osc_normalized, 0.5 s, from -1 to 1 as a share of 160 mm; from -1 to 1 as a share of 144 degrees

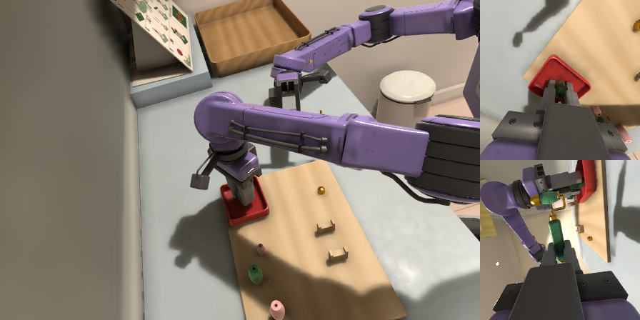R 540 51 109, -8 100 -2, -1 -2 -100, 19. L 636 193 43, 0 1 -100, -78 62 1, 21. Base. Camera 476 623 604, 23 -67 -71, -97 -15 -18

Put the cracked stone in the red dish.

[0.000, 0.000, 0.000, 0.000, 0.000, 0.000, 1.00, 0.000, 0.000, 0.000, 0.000, 0.000, 0.003, 0.09, 0.000, 0.000, 0.000]
